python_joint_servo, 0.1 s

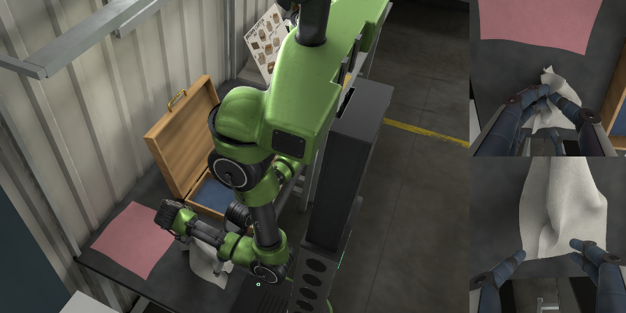R joints -77 -10 98 4 -47 160, 181 156 56, 15 0 -99, 4 -100 0, 67, tips 0 -43 145, 12 42 147, -12 42 146. L joints -2 -21 115 40 -92 94, 328 144 102, 0 0 -100, 1 -100 0, 0, tips 0 9 146, 12 -5 148, -12 -6 147. Torso joints 812. Base. Camera -185 785 1357, 31 -61 -73, -89 -45 0
right.servo_j([-1.348, -0.175, 1.704, 0.074, -0.821, 2.791])
right.gripper.move(0.067)
right.move_thumb(0.000, -0.043, 0.145)
right.move_index(0.012, 0.042, 0.147)
right.move_middle(-0.012, 0.042, 0.146)
left.servo_j([-0.027, -0.362, 1.999, 0.697, -1.599, 1.637])
left.gripper.move(0.000)
left.move_thumb(0.000, 0.009, 0.146)
left.move_index(0.012, -0.005, 0.148)
left.move_middle(-0.012, -0.006, 0.147)
torso.move(0.812)
base.move(0.000, 0.000, 0.000)

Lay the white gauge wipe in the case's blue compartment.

right.servo_j([-1.371, -0.188, 1.736, -0.012, -0.822, 2.825])
right.gripper.move(0.068)
right.move_index(0.012, 0.041, 0.147)
right.move_middle(-0.012, 0.043, 0.146)
left.move_thumb(0.000, -0.015, 0.133)
left.move_index(0.012, 0.015, 0.138)
left.move_middle(-0.012, 0.012, 0.138)
